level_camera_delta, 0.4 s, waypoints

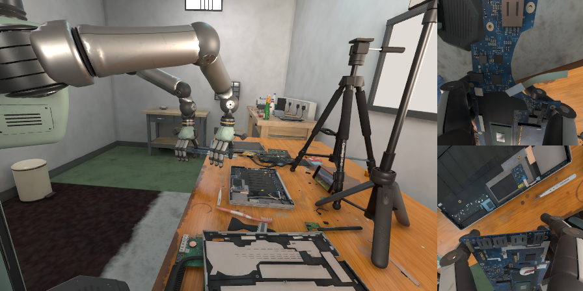R 36 295 803, -5 100 -3, -52 -5 -85, 102, tips 0 -64 145, 23 60 147, 0 56 147, -23 59 146. L -125 324 889, 5 98 -17, 57 11 81, 54, tips 0 34 142, 23 -39 145, 0 -37 144, -23 -36 144. Camera 1148, 1 28 96, 100 -5 0

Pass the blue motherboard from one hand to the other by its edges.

R500500500500500500487t500506500i500493500m500492500r500493500 L500500500500500500484t500480498i500516498m500518498r500518498
